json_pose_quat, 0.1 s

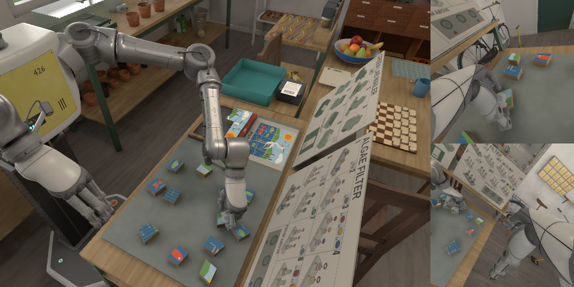R 486 -178 342, 0 0 -100, 100 0 0, 104, tips 9 -10 133, 25 112 135, 7 113 135, -11 113 131. L 693 88 35, -20 -18 -96, -70 72 1, 30, tips 14 -18 122, 16 -83 124, 7 -47 80, -11 -43 71. Base. Camera 874 -339 835, -32 63 -70, 89 46 1
{"right": {"position": [0.486, -0.178, 0.342], "rotation": [0.000, -0.707, -0.707, 0.001], "gripper": 0.104, "thumb": [0.009, -0.010, 0.133], "index": [0.025, 0.112, 0.135], "middle": [0.007, 0.113, 0.135], "ring": [-0.011, 0.113, 0.131]}, "left": {"position": [0.693, 0.088, 0.035], "rotation": [0.128, 0.373, -0.918, 0.048], "gripper": 0.030, "thumb": [0.014, -0.018, 0.122], "index": [0.016, -0.083, 0.124], "middle": [0.007, -0.047, 0.080], "ring": [-0.011, -0.043, 0.071]}, "base": [0.000, 0.000, 0.000]}

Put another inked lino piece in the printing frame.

{"right": {"position": [0.487, -0.178, 0.342]}, "left": {"position": [0.693, 0.087, 0.025], "rotation": [0.128, 0.373, -0.918, 0.049], "thumb": [0.014, -0.019, 0.122], "index": [0.017, -0.082, 0.123], "middle": [0.007, -0.047, 0.079]}}
